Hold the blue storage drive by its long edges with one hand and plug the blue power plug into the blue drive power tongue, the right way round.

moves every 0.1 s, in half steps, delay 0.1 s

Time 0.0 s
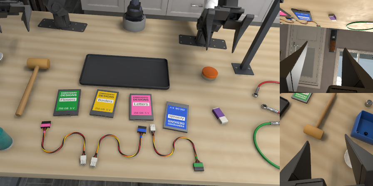C548 R406604406527569433413488452075 L567603390486559421597494478075

hold
R505496494499496506500
R514490484500490515460
R536490470501476527460
R559490454505462537460
R580496442507450547500
R595504434507440552500
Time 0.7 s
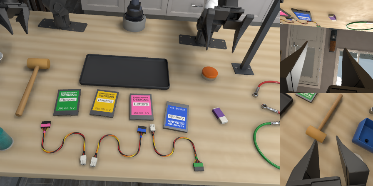C548 R412604402528574439422481441033 L567603390486559421597494478075

R603508431506436554500
R606510428506436554500
R607508431503436554500
R609508431501434555500
R609506431497434554500
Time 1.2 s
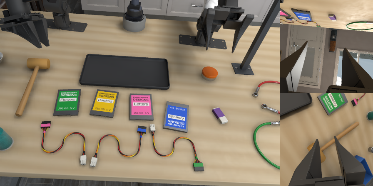C548 R434606390523587457469464412033 L567603390486559421597494478075

R612506430494434555500
R613506431494432555500
R613508431493432554500
R615510432493432554500
R617512433490432555500
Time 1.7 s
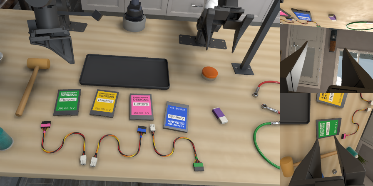C548 R457607375507592460530460413033 L567603390486559421597494478075

R617510433488432554500
R617510433486432555500
R617510433484432554500
R619514434482434553500
R615516437481438551500
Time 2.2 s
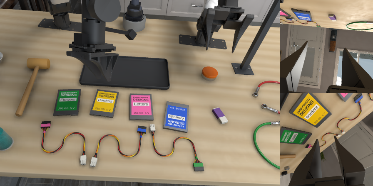C548 R482608359493586450579474445033 L567603390486559421597494478075

R609522440483444547500
R591534447484454539500
R568550454485466528500
R536572470493480519500
R515586478499490511500
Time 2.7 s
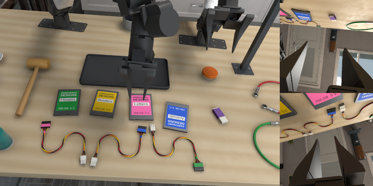C548 R503612346490576435598497481033 L567603390486559421597494478075

R504580486
R497564492501498503500
R495550496
hold
hold
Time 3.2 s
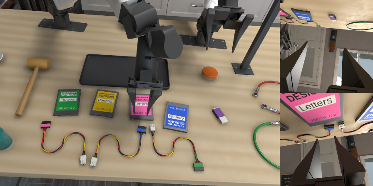C548 R505624343491574434599500486033 L567603390486559421597494478075

R492524498
hold
R494520495501502503500
R497514488500504500500
R498516479498506499500
R500520471496508498500
R499522469496510500500
